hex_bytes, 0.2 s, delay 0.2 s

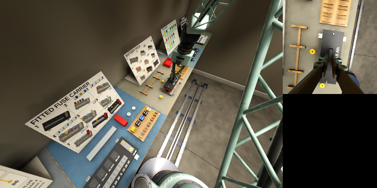R 274 557 588, 0 100 0, 83 0 -56, 13. Base. Camera 1513, 0 80 60, 100 0 0

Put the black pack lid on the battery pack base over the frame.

801800806800800800CB4800800800
